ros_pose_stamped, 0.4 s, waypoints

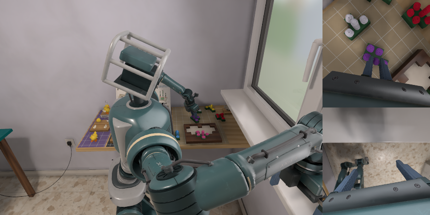R 353 -455 354, 0 0 -100, 0 -100 0, 110. L 441 473 43, 32 13 -94, 38 -92 0, 18. Base. Camera 7 -697 799, 14 87 -48, 98 -19 -6
right_pose: {position: {x: 0.3527, y: -0.4545, z: 0.3543}, orientation: {x: -1.000, y: 0.000, z: 0.000, w: 0.000}}
right_gripper: {position: 0.1100}
left_pose: {position: {x: 0.4413, y: 0.4728, z: 0.0428}, orientation: {x: -0.966, y: -0.193, z: -0.171, w: 0.034}}
left_gripper: {position: 0.0179}
base: {forward: 0.0000, left: 0.0000, turn_left: 0.000}

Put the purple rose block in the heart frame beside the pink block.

right_pose: {position: {x: 0.3529, y: -0.4544, z: 0.3542}, orientation: {x: -1.000, y: 0.000, z: 0.000, w: 0.000}}
left_pose: {position: {x: 0.4415, y: 0.4713, z: 0.0688}, orientation: {x: -0.966, y: -0.194, z: -0.170, w: 0.034}}
left_gripper: {position: 0.0138}
base: {forward: 0.0000, left: -0.0001, turn_left: 0.000}
